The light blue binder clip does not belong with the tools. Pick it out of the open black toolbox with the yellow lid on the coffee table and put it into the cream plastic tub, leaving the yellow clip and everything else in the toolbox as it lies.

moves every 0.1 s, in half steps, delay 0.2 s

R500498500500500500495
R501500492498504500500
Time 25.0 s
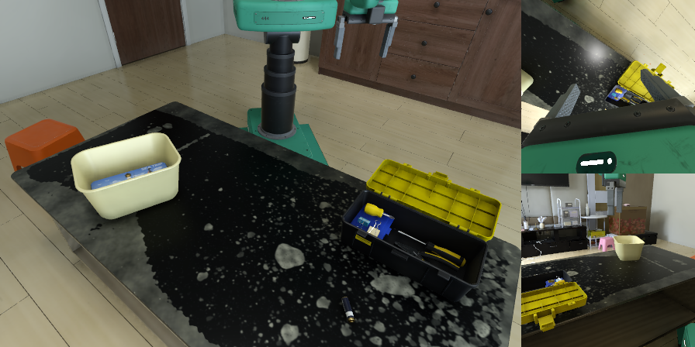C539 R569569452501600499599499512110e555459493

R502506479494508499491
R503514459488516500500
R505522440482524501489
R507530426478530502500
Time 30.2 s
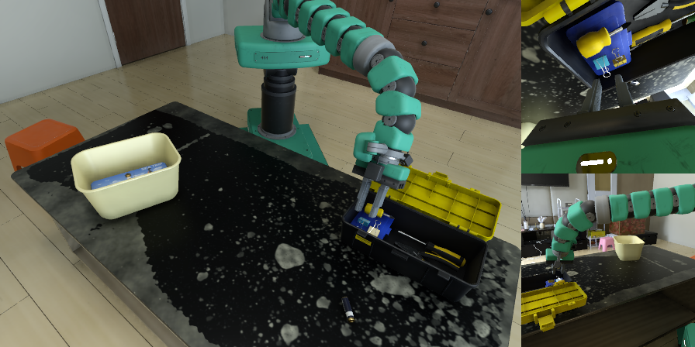C539 R568639382476588459569486429026e565564464

Re506500499
hold
hold
hold
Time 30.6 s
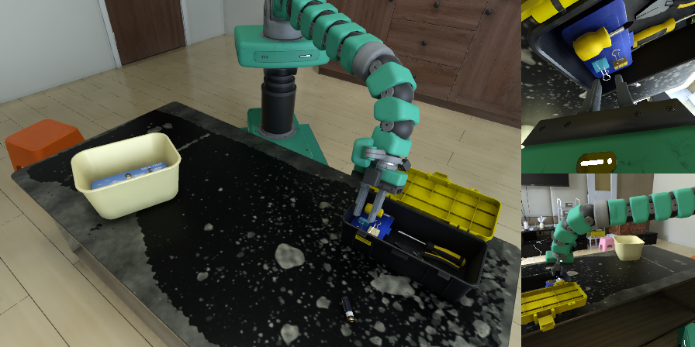C539 R568640381476588458569486429026e566565464

hold
R498494500
hold
hold
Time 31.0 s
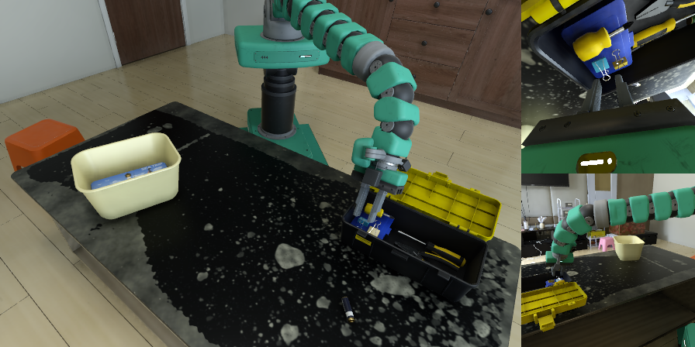C539 R568640381476587458569486429026e566565464

hold
hold
R498504498
R493510497e500514498
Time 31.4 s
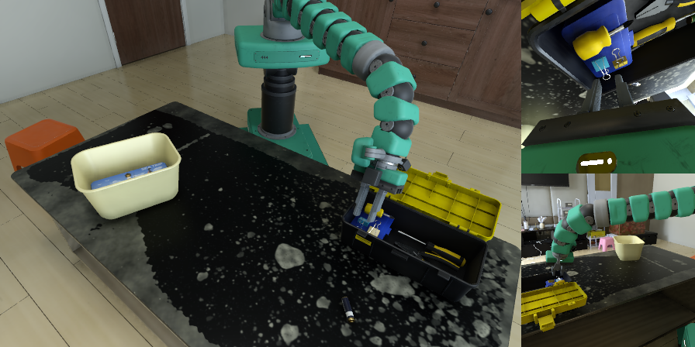C539 R567640381476587458569486429026e566564464

R493514495e504512499
R497510496e508516499
R499508494e506526501
R499510494e505528503
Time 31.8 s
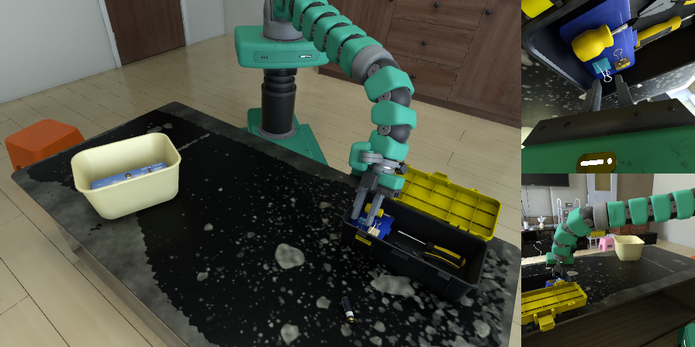C539 R566643380476588458569486429026e566568464

Re505516503
R500498500500500500500
hold
R500500502500500500497
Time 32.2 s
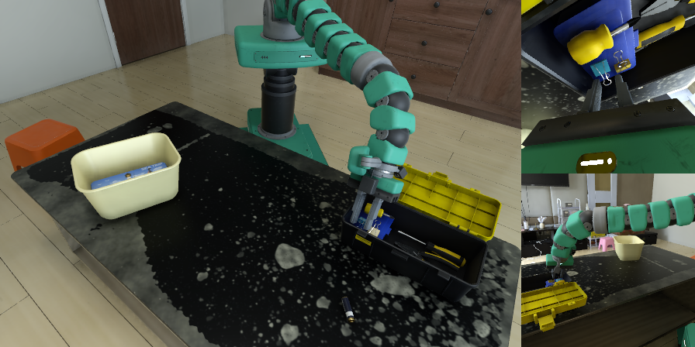C539 R566644379476588458570486430026e567572464

hold
hold
R500496500500500500497
hold
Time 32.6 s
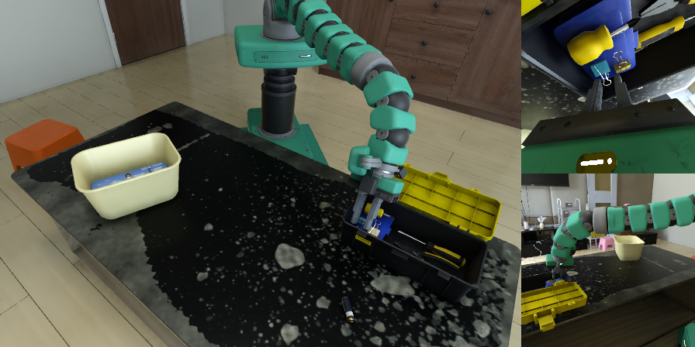C539 R566644379476587458569486430020e567572464

R498498502500500500497
hold
R500496502500500500497
hold
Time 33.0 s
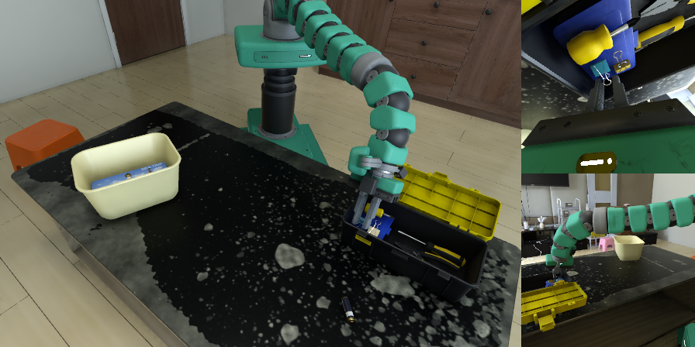C539 R566644379476588458569486430017e567572464

R500496500500500500497
hold
hold
hold
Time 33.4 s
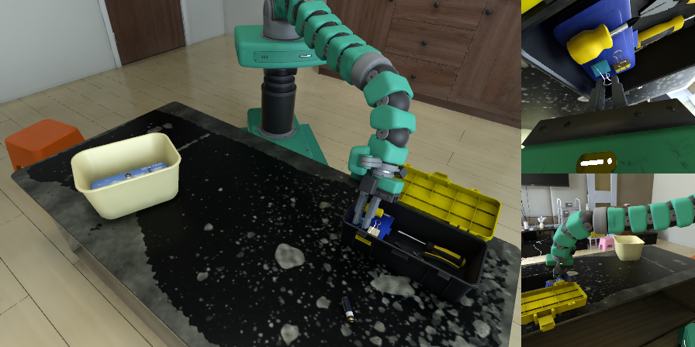C539 R566644379476588458569486430013e567573464

hold
R501480504
R497460507
R487432508e479402496
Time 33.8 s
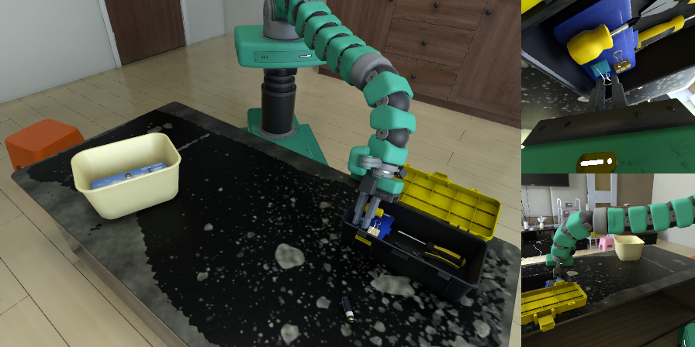C539 R566644379476588458569486429013e567571464

R472420513
R442434519e449404501
R421456523
R399476527
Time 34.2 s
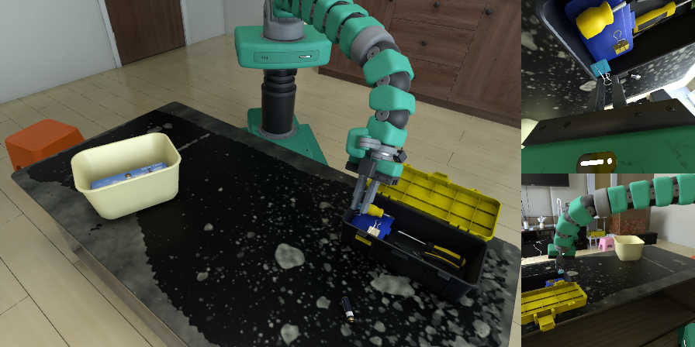C539 R561630382476587457570485430013e561549464

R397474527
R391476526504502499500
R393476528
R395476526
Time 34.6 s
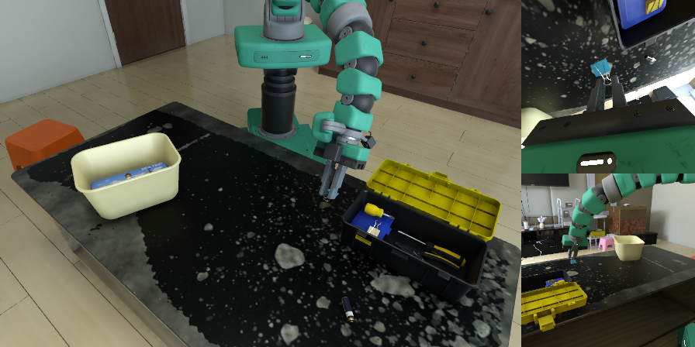C539 R537626388476588459569486429013e548535466

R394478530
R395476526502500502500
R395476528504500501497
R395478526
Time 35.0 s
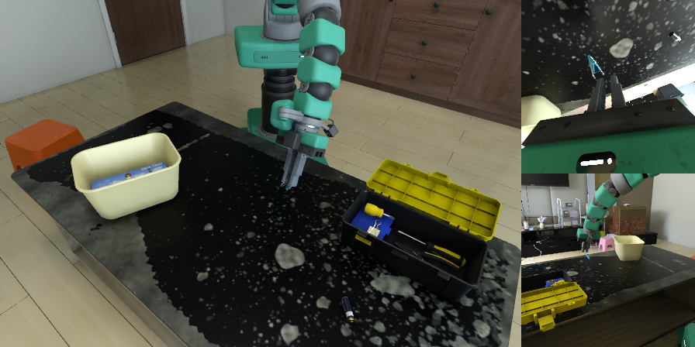C539 R515621394476588459570486429011e534526469

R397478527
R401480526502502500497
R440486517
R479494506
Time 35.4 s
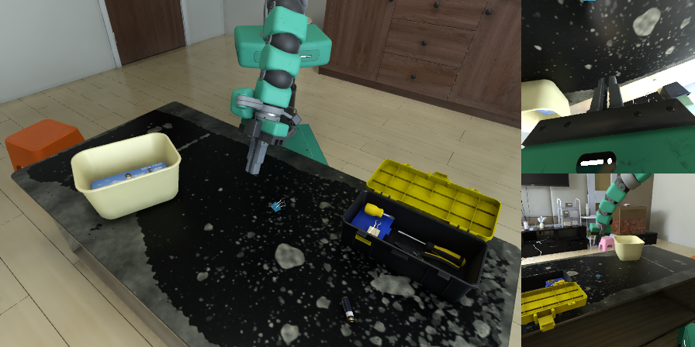C539 R496618399476589460569487429000e518520472

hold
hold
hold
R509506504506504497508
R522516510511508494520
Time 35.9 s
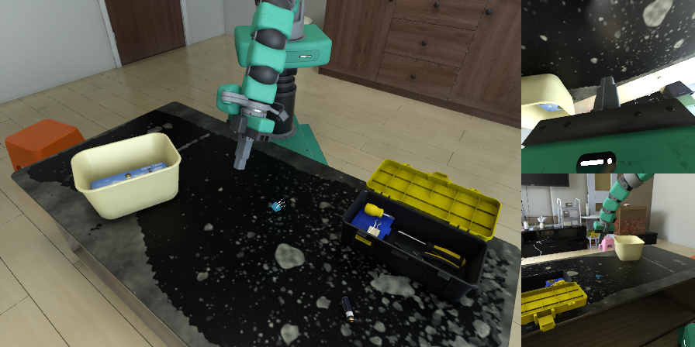C539 R493618400476589461569487429000e516520472

R537530515516512489500
R549540523522516486520
R560554526527518483500
R568564528529520482509
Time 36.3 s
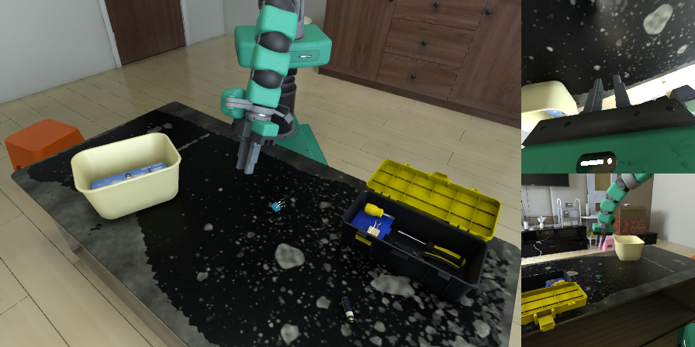C539 R500624403480594473562491422035e519525469

R566574526524516485500
R560578526518512488500
R544564516509508494500
R527546513504504497500
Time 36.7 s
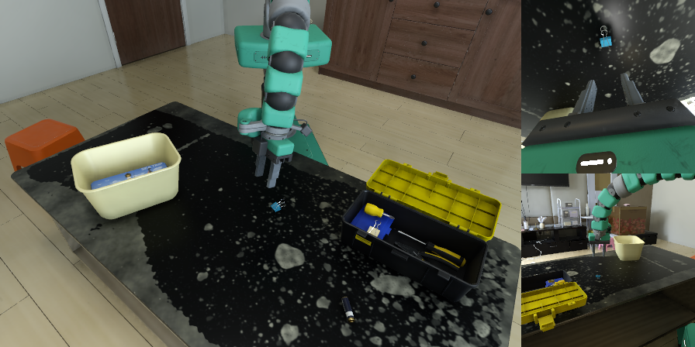C539 R513639408488599492552499414044e525539463

R511522506
R502504502
hold
R500496502
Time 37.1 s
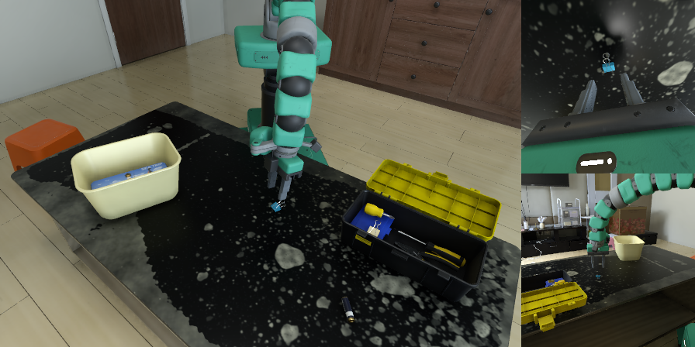C539 R517646409489599494550500413044e527544462

hold
hold
R500512500500500500497
R500526498
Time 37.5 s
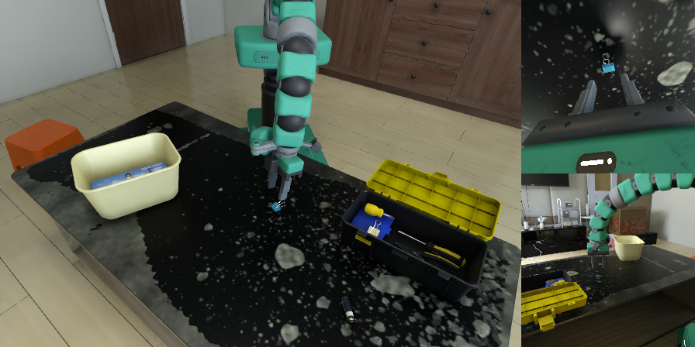C539 R517646409489599494550500413044e527544462

R500536498
R500534498500500500496
R500534500
R500528500
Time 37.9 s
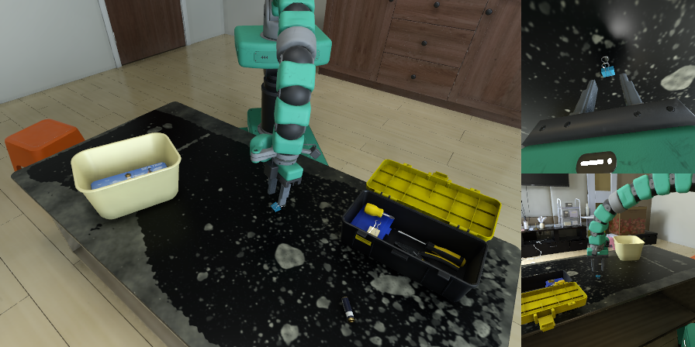C539 R517654409489599495550501414037e527550461

R500524500
R500520500
R500512502
R500504502
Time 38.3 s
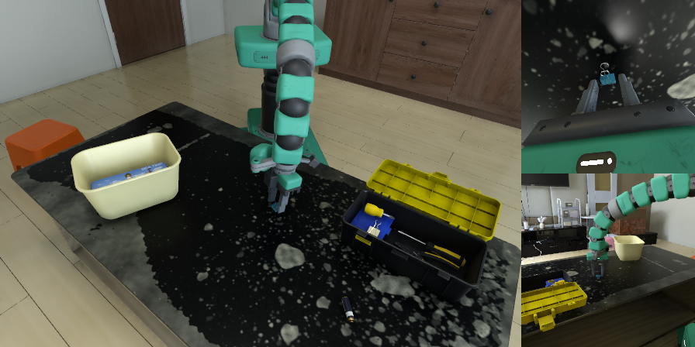C539 R517659409489599495550501414037e528556461

R500498502498500500497
hold
hold
R500496498500500500497
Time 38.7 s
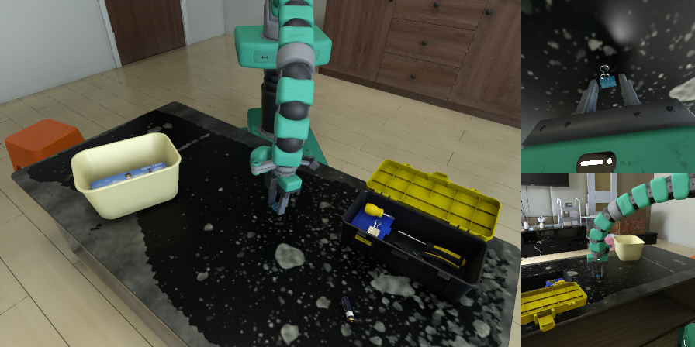C539 R517660409489599494550500413034e528556461

hold
R500498500500500500497
hold
R500498502500500500497
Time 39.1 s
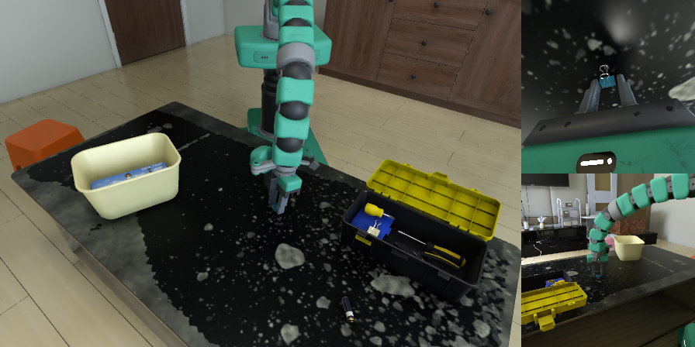C539 R517660409489599494550500413028e528556461

hold
R500496500500500500497
hold
R500498500500500500497
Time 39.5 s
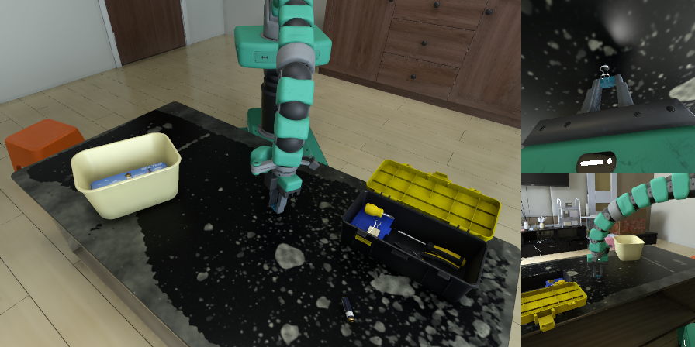C539 R517660409489599494550500413025e528556461

hold
hold
R498480502
R498458502
R490430502
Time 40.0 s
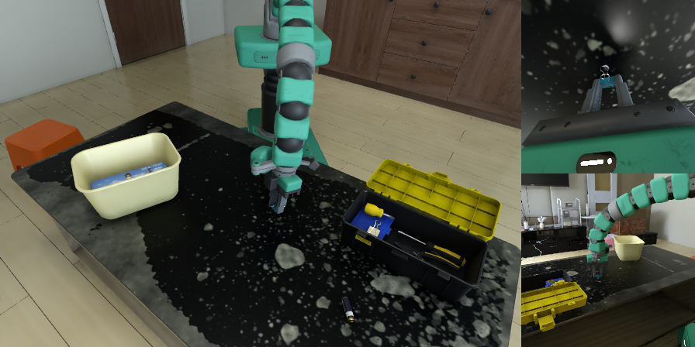C539 R517660409489599494550500413025e528555461

R478414502500500498500
R451416509502500498500
R426430516504500497500
R410436521504500497500
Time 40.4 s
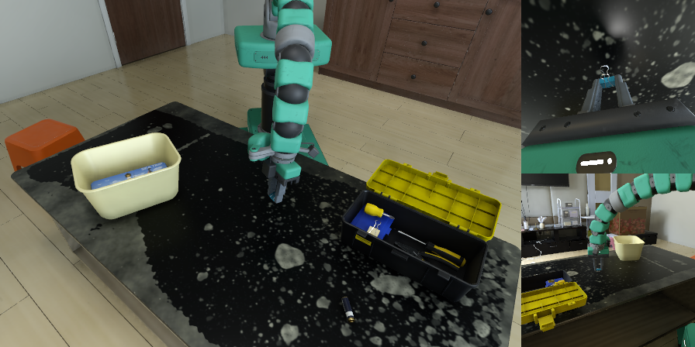C539 R512644410490599493550499413025e523542463

R406440521504500497500
R406440519504500497500
R408442517
R406446517502500498500
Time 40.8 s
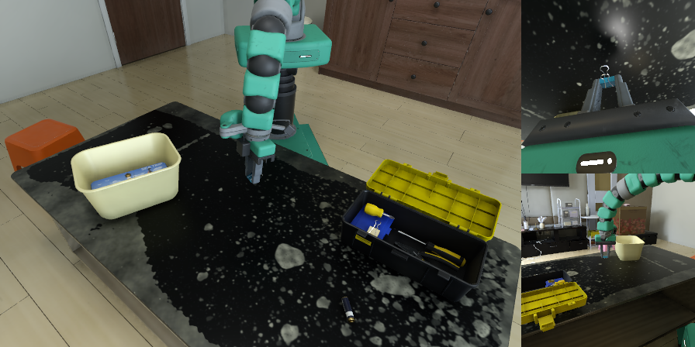C539 R493632414492600495550500413025e509531467

R402452520503500495500
R400458521
R398466523504500497500
R396472523504500497500
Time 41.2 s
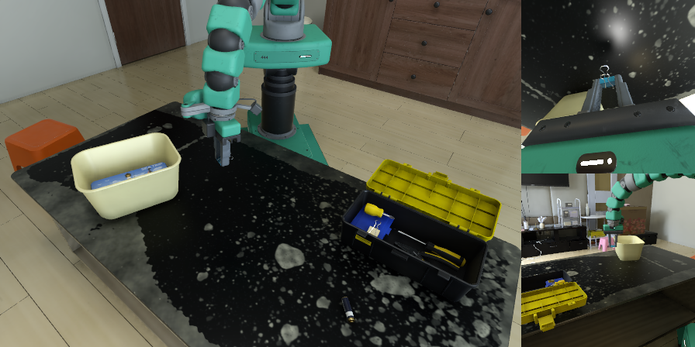C539 R475623418495600496550499414025e495526471

R396480519502500498500
R396488523501500496500
R396490519501500496500
R402496520e432546508
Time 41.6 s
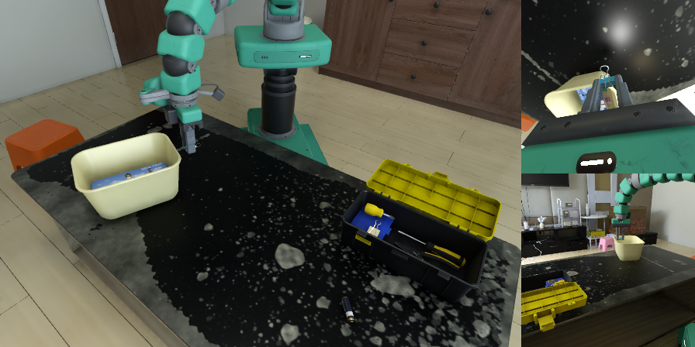C539 R450617423498600498550500414025e480529474

R414500518502500498500e433548510
R428498515e439540511
R447502512e453542509
R471498505500500500500e474530505
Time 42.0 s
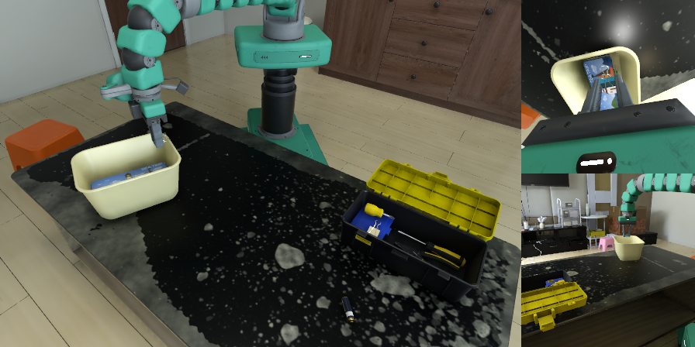C539 R432617427500600500550500414025e466539476

R489500504e488516500
Re498502498
hold
hold
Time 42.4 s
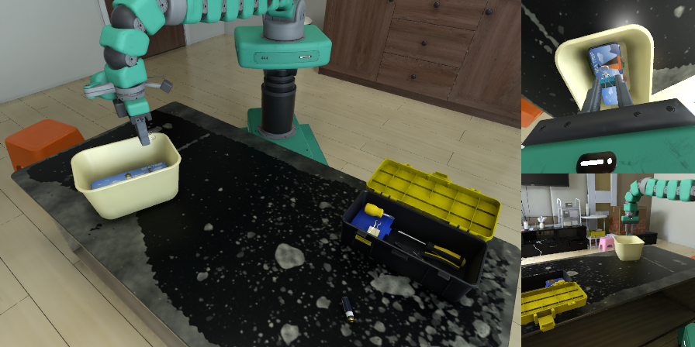C539 R428617428500600500550500414025e463543477

R498506502
R498520502
R499540504
R499558504
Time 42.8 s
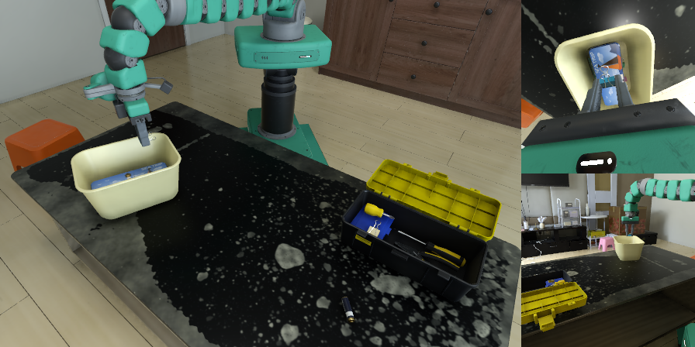C539 R428620428500600500550500414025e463544477

R499566504
R500566502
R500560502
R500554502
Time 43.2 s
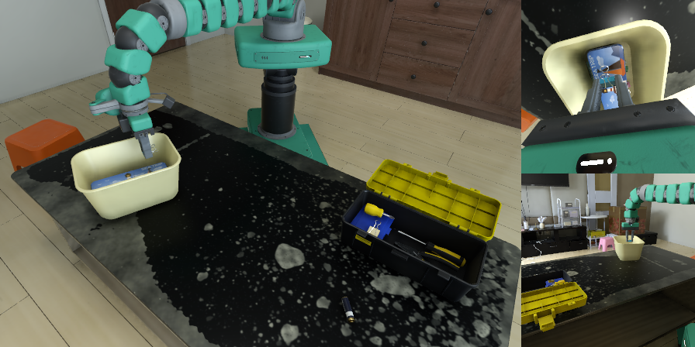C539 R427631429500600500550500414025e462553476

R500542500
R500530500
R500516500
hold
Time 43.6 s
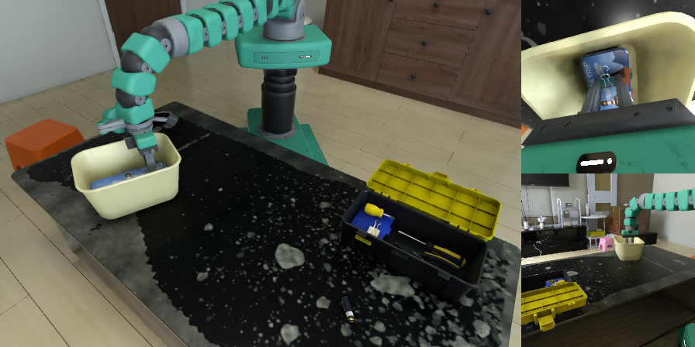C539 R428642429500600500550500414025e462562476

hold
R500498502500500500513
hold
hold
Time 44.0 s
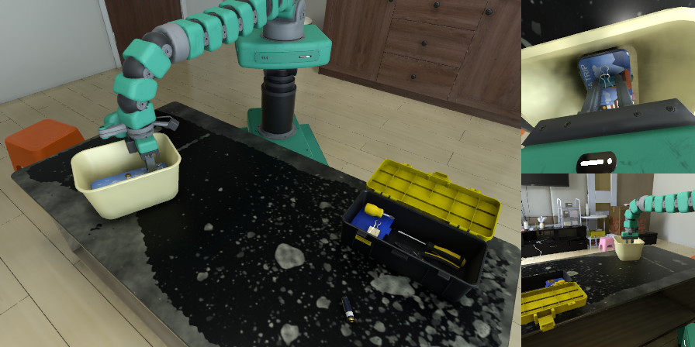C539 R428644429500600500550500414025e462562476

hold
R498496500
R498486500
R500472500
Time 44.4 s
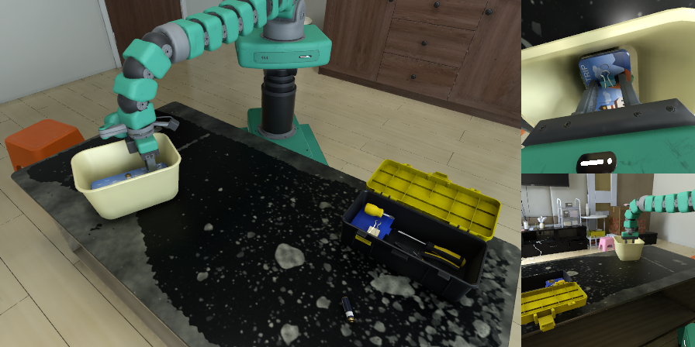C539 R428644429500600500550500414038e462562476

R500450500
R500430500500500500515
R500412502
R502404502502500500540
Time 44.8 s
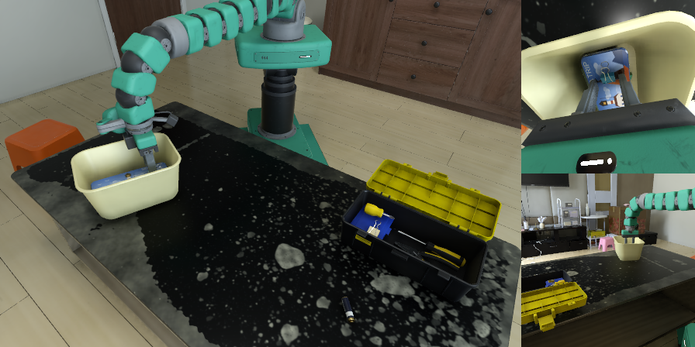C539 R427637429500600500550500413038e462554476

R500404502502500500536
R500408498500500500532
R502430502
R502452502e492474503
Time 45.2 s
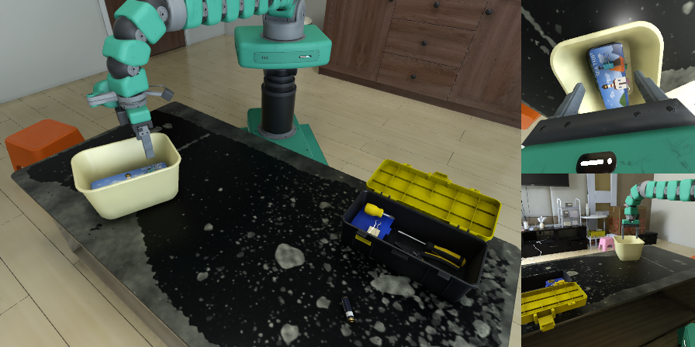C539 R427615429499600499550500413110e463540477

R500472500e489484504
R498484502e490496500
Re496504499
hold
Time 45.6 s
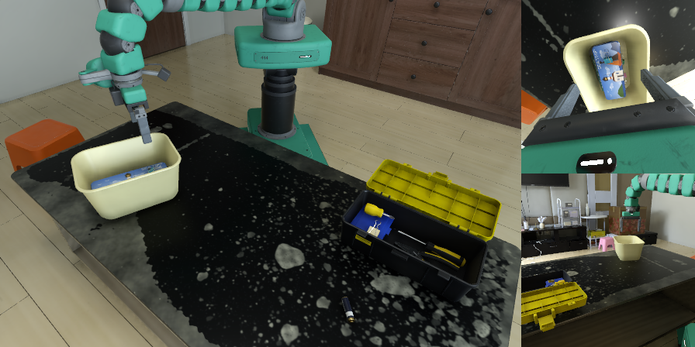C539 R428609429499600500550500413110e462536478

hold
hold
hold
hold
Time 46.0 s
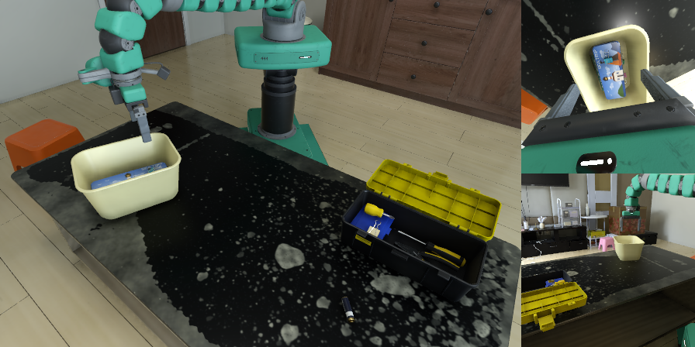C539 R428609429500600500550500413110e462536478

hold
hold
hold
hold
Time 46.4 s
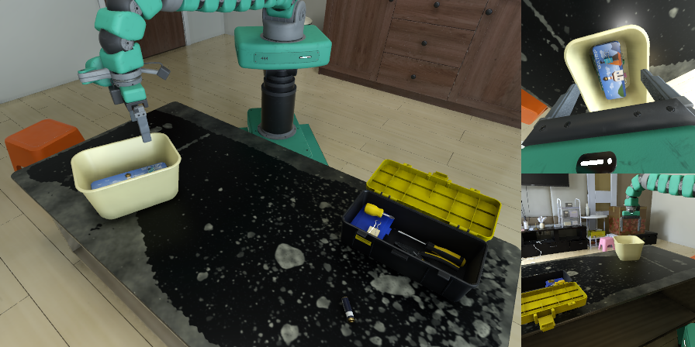C539 R428609429500600500550500413110e462537478

hold
hold
hold
hold
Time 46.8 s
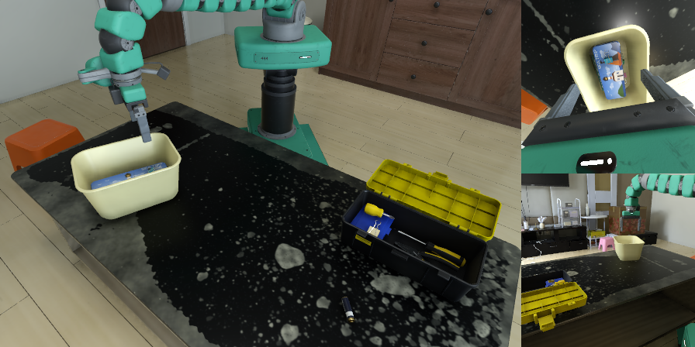C539 R428609429500600500550500413110e462537478

done
